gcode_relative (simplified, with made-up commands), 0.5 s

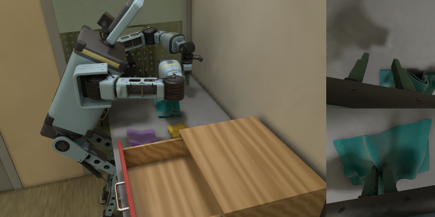R 417 -20 67, 0 1 -100, -2 100 1, 11. L 568 107 105, 0 0 -100, -15 -99 0, 46. Base. Camera 198 -1379 793, 12 86 -50, 98 -17 -5

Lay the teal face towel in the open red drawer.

T1 G91 G1 X19.2 Y-39.3 Z91.9 A-0.6 B0.3 C-0.5 S5.3
